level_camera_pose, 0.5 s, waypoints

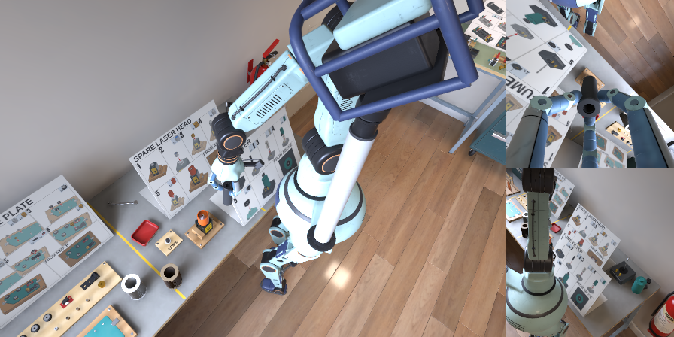R -27 813 525, -1 100 0, -44 -1 -90, 27, tips 0 -22 146, 19 10 146, -18 11 146. Base. Camera 1121, 5 80 59, 100 -6 0
R493703381499600500456499410027t500500500i500500500m500500500 B500500500

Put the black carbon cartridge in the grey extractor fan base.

R493684418500600500448500415012t500508497i491494496m509494496
